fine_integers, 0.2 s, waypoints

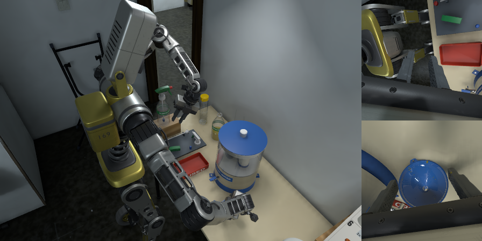R 339 -387 37, 8 45 -89, -79 -52 -33, 92. L 284 -4 299, -43 16 -89, 80 -39 -46, 27. Base. Camera -144 -829 1151, 35 65 -68, 87 -48 -1
33859,-38655,3732,-24037,11982,1847,9235,28404,-383,29937,-23047,-14628,3982,2718,0,0,0

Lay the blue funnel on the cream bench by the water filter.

33864,-38683,3857,-24043,11988,1840,10476,30953,101,24591,-21412,-18069,2416,2718,6,-3,-3
